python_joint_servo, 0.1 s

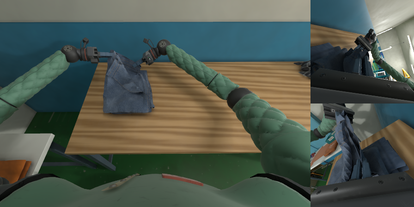R joints 53 21 -59 82 109 -64 -41, 810 131 958, -23 87 -44, 93 5 -37, 5. L joints 39 56 -43 99 135 -48 -23, 797 251 1037, 23 -96 -19, -58 -29 76, 7. Torso joints 746. Base. Head 0 54. Camera 136 4 1495, 58 0 -82, 0 -100 0
right.servo_j([0.931, 0.363, -1.026, 1.427, 1.908, -1.121, -0.718])
right.gripper.move(0.005)
left.servo_j([0.674, 0.970, -0.751, 1.730, 2.353, -0.838, -0.399])
left.gripper.move(0.007)
torso.move(0.746)
base.move(0.000, 0.000, 0.000)
head.move(-0.001, 0.949)

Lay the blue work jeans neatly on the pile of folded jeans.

right.servo_j([0.980, 0.338, -1.060, 1.341, 1.915, -1.205, -0.768])
right.gripper.move(0.007)
left.servo_j([0.713, 0.956, -0.811, 1.674, 2.321, -0.851, -0.303])
left.gripper.move(0.004)
head.move(0.001, 0.948)
